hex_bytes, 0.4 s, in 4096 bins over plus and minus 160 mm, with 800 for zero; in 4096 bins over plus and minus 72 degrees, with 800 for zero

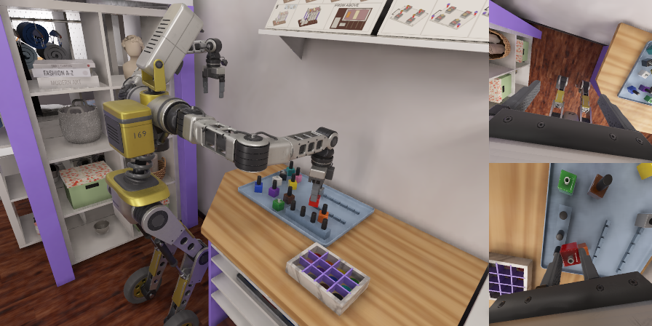R 270 511 836, 0 100 0, 40 0 91, 32. L -133 294 1365, 0 100 0, 69 0 -72, 110. Base. Camera 628, 2 43 90, 100 -5 0

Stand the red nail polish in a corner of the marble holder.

6833A580A7F77FE96BCC6800800800800800800000800800800
